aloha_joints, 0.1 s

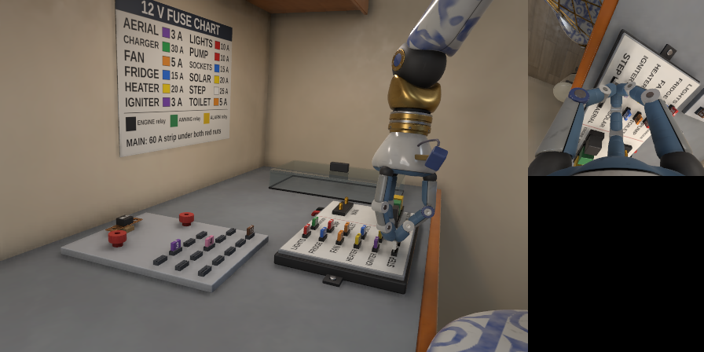R joints 32 10 2 130 9 47 -51, 339 -126 57, -3 16 -99, 97 24 1, 0, tips 0 -7 145, 6 4 145, -6 4 145. Torso joints 503. Base. Camera 145 435 254, 61 -76 -21, -77 -63 5
[0.551, 0.177, 0.027, 2.263, 0.163, 0.819, -0.884, 0.00, 0.000, -0.007, 0.145, 0.006, 0.004, 0.145, -0.006, 0.004, 0.145, 0.503, 0.000, 0.000, 0.000]

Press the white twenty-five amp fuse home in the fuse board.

[0.558, 0.165, 0.032, 2.264, 0.163, 0.827, -0.939, 0.03, 0.000, -0.014, 0.146, 0.011, 0.006, 0.146, -0.011, 0.006, 0.146, 0.503, 0.000, 0.000, 0.000]
